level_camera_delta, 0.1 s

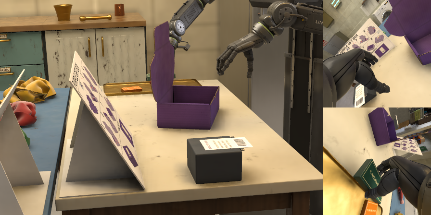R -10 421 2073, -43 90 -3, 10 1 -99, 51, tips 13 2 105, 18 64 105, 3 66 105, -10 62 102, -23 63 91. L 194 296 1465, -17 99 -2, 98 17 10, 70, tips 12 2 104, 17 -81 105, 3 -81 106, -10 -81 102, -23 -81 89. Base. Camera 497, -1 26 97, 100 3 0

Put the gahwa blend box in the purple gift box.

R555501459498513500485t501518500i500486497m500497499r500499500l500500500 L501500500500500500501t500500500i500500500m500500500r500500500l500501501 B500500500
